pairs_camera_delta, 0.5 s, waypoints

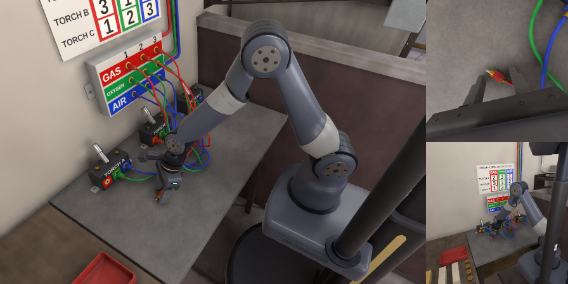R -170 165 882, -35 76 54, -37 -65 67, 48. Base. Camera 748, 3 -73 -69

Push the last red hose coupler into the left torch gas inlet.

position x=+0 y=+1 z=+1 rotation rx=+0.0 ry=+0.0 rz=+0.0 grip=-40 | base forward=+0 left=+0 turn_left=+0.0
